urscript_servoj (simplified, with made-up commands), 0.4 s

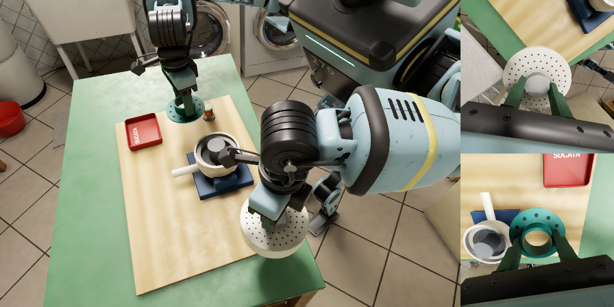R joints 138 27 -95 87 -75 94 -115, 546 -125 1006, 0 0 -100, -9 -100 0, 54. L joints 154 38 -115 82 116 -91 150, 568 265 1047, 0 0 -100, -93 -36 0, 42. Torso joints 360. Base. Camera 752 424 1536, -32 -52 -80, -83 56 -4
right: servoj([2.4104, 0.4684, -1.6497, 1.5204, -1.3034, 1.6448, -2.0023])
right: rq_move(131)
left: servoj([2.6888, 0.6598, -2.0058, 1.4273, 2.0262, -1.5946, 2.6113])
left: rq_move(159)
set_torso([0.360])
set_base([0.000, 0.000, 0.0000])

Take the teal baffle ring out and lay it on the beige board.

right: servoj([2.2902, 0.5405, -1.7256, 1.6030, -1.4143, 1.5136, -2.0087])
right: rq_move(138)
left: rq_move(181)
set_base([0.000, 0.000, -0.0001])
